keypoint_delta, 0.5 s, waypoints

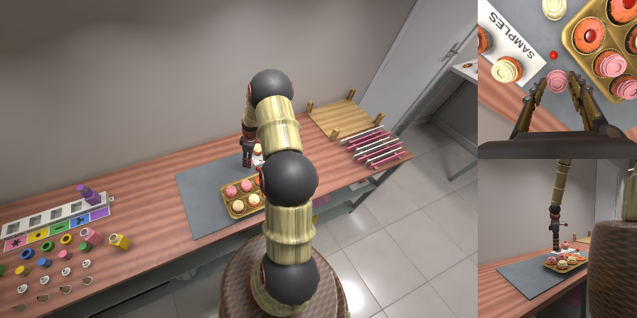R 54 953 692, 0 100 0, -29 0 -96, 52. Camera 1045, 0 81 59, 100 0 0

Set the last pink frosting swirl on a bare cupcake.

R519500471534501471466501530
